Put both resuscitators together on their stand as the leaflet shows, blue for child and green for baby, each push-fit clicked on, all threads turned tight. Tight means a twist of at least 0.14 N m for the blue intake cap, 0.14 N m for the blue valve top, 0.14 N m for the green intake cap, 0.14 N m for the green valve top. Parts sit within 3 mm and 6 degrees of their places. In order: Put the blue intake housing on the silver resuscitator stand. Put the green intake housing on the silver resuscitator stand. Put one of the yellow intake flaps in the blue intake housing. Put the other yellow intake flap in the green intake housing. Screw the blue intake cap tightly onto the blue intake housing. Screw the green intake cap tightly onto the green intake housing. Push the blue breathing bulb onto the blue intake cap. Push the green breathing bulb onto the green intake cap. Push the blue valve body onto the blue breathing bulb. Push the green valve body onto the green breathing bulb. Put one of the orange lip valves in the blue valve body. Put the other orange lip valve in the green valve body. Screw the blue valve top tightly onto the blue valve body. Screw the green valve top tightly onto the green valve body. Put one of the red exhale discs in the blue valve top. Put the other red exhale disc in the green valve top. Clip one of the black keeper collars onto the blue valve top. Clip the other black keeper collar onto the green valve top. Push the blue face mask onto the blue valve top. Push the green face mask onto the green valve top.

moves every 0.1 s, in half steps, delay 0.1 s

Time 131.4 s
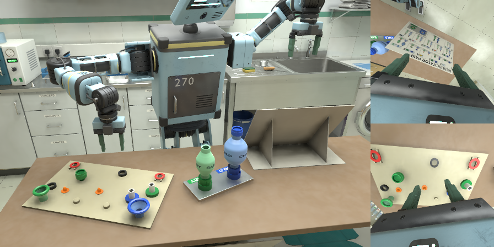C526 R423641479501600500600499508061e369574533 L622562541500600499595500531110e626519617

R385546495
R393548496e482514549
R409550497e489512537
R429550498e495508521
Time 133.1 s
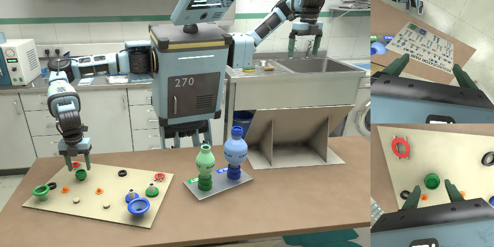C526 R393664478500600500600500508061e365577543 L622562541500600499595500531110e626519617

R500538500
R501524502
R500508500
R500502500
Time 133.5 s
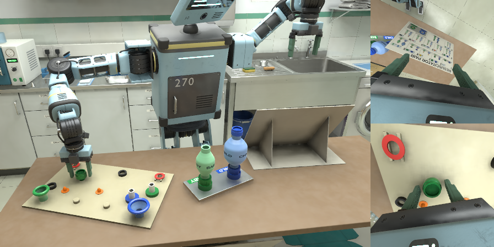C526 R393669478501600500600499508061e366577540 L622562541500600499595500531110e626519617

hold
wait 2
R500500500500500500460
R500500500500500500460
R500500500500500500460
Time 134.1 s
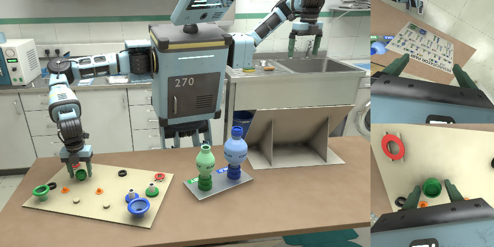C526 R393669478501600500600499508052e366577540 L622562541500600499595500531110e626519617

R500500500500500500460
R500500500500500500490
R500500500500500500490
R500500500500500500490
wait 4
R504480500
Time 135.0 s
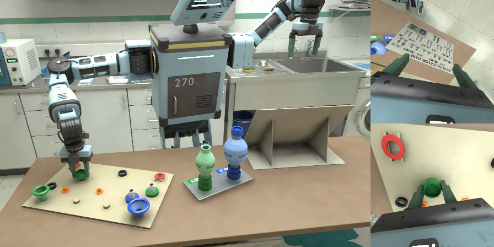C526 R393669478501600500600499508042e366577540 L622562541500600499595500531110e626519617

R513460500
R542462494
R572476493
R597488489
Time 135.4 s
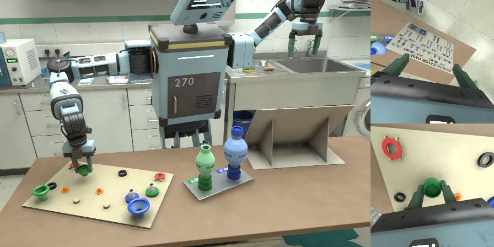C526 R401662477500600500600500508042e366577538 L622562542500600499595500531110e626519617

R610494487
R614492487e538490425
R614486490e547482420
R613478488e552482422
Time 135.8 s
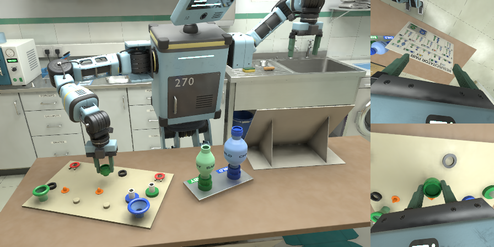C526 R426660474500600500600500508042e374575523 L622562541500600499595500531110e626519617

R612476491e555488427
R611466489
R608460488
R605456490
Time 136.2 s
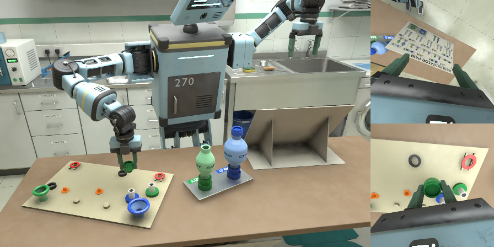C526 R449653472500600500600500508042e387572507 L622562541500600499595500531110e626519617

R605450490
R602444489e575470449
R600442490
R597440489
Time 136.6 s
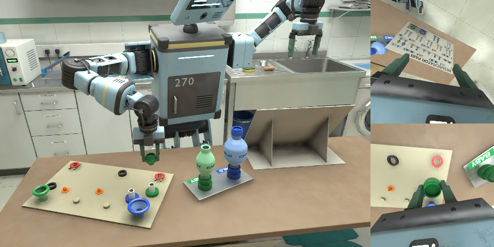C526 R471641469500600500600500508042e402566496 L622562541500600499595500531110e626519617

R597440489
R596438490
R596438490e586466475
R598440491e590464479
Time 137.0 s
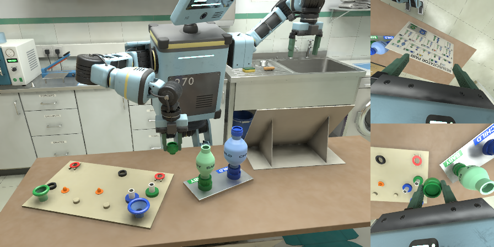C526 R492628467500600500600500508042e420560489 L622562541500600500595500531110e626519617

R598444491
R592458492
R580476491
R560500494
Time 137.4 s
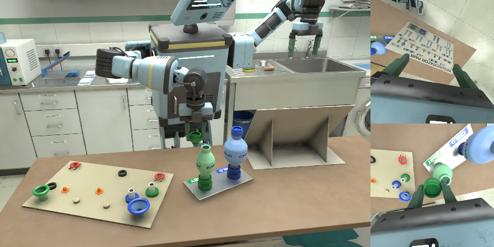C526 R510619465500600500600500508042e435556487 L622562541500600500595500531110e626519617

R540514495
R519516497
R504510498
hold
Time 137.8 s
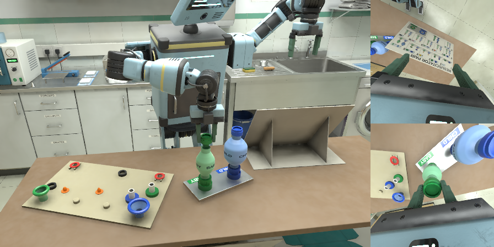C526 R518621464500600500600500508042e444558486 L622562541500600500595500531110e626519617

R500502500
hold
hold
hold
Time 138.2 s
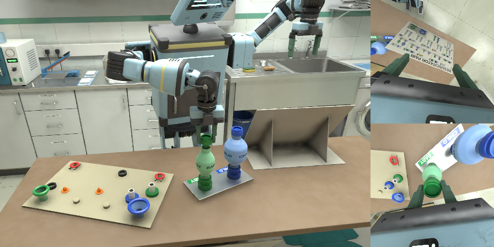C526 R518622464500600500600500508042e444558486 L622562541500600499595500531110e626519617

hold
R498502501
R498506501
R500510500
R500510500
R500510500
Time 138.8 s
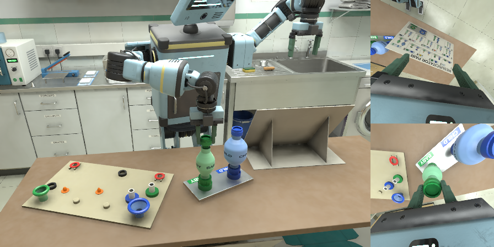C526 R517623464500600500600500508042e444559486 L622562541500600499595500531110e626519617

R500510500
R500510500e503498501
R500510500
R500508500
